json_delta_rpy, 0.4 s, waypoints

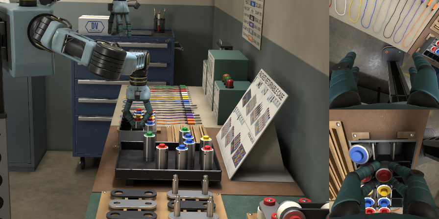R 363 -262 81, 0 0 -100, -90 43 0, 14, tips 20 -15 130, 19 15 130, -19 15 131, -19 -16 130. L 464 173 337, 0 0 -100, 0 -100 0, 112, tips 19 66 131, 19 -66 131, -19 -66 131, -19 66 131. Base. Camera -364 -1911 603, 43 86 -26, 90 -44 3

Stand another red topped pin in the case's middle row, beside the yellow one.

{"right": {"position": {"x": 0.8, "y": -2.2, "z": 46.8}, "rotation": {"roll": 0.1, "pitch": 0.1, "yaw": 0.0}, "grip": 0.32, "thumb": {"thumb_x": -1.0, "thumb_y": -11.6, "thumb_z": 1.0}, "index": {"index_x": 0.0, "index_y": 9.0, "index_z": 1.1}, "middle": {"middle_x": 0.0, "middle_y": 9.0, "middle_z": 0.0}, "ring": {"ring_x": 0.0, "ring_y": -9.6, "ring_z": 1.0}}, "left": {"position": {"x": 0.5, "y": -0.3, "z": -0.1}, "rotation": {"roll": 0.1, "pitch": 0.0, "yaw": 0.0}}, "base": {"forward": -0.1, "left": -0.1, "turn_left": 0.0}}
